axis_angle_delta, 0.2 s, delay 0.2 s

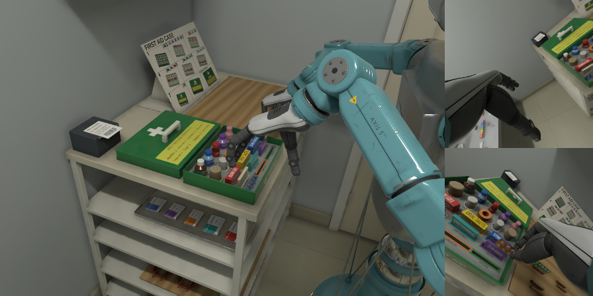R 480 -158 111, 2 -1 -100, 98 -19 2, 0, tips 15 39 125, 16 54 126, 6 44 68. L 441 321 293, 0 0 -100, -100 0 0, 96, tips 15 12 123, 21 -106 124, 4 -106 125. Base. Camera 396 864 680, 19 -81 -55, -97 -26 4

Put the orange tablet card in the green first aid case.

right position: 0.0 9.8 -0.9; rotation: 0.07 -0.98 -0.18 0.5; thumb: 0.1 0.6 -0.2; index: 0.1 -0.7 -0.2; middle: 0.0 0.0 0.0
left position: 0.0 0.0 0.0; rotation: -0.99 0.00 -0.10 0.1
base: 0.0 0.0 0.0
